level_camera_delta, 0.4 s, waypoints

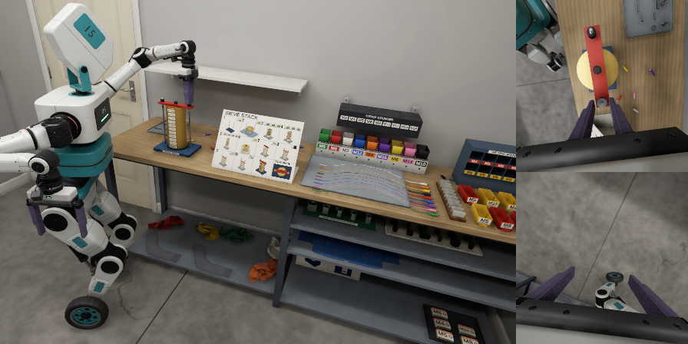R -601 713 847, 0 100 0, -100 0 1, 128. L -321 459 1619, 0 100 0, 29 0 96, 34. Base. Camera 750, 3 46 89, 100 -7 0

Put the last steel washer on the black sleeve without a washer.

R500500500 L486471518 B500500500
